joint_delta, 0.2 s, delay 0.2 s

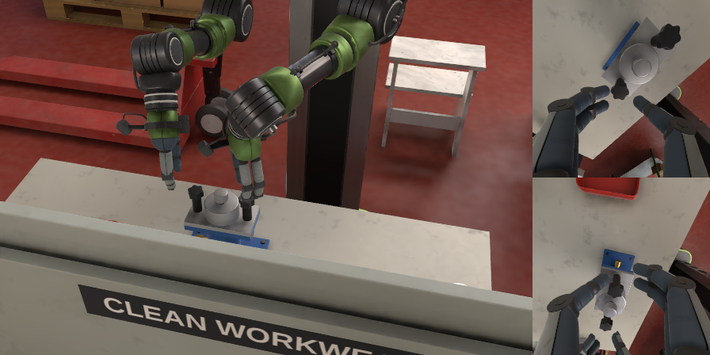R joints 8 7 104 15 -75 157, 564 -265 1057, 0 0 -100, -97 -26 0, 33, tips 0 -26 146, 12 24 146, -12 24 146. L joints -29 43 48 36 -111 66, 573 -116 1057, 0 0 -100, -87 -50 0, 33, tips 0 26 145, 12 -24 147, -12 -24 147. Torso joints 817. Base. Camera 1410 73 1835, -74 -13 -66, -17 99 -1

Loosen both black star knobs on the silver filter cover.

R500500500500500500499t500500500i500500500m500500500 L500503480495509486499t500501500i500500500m500500500 B500500500
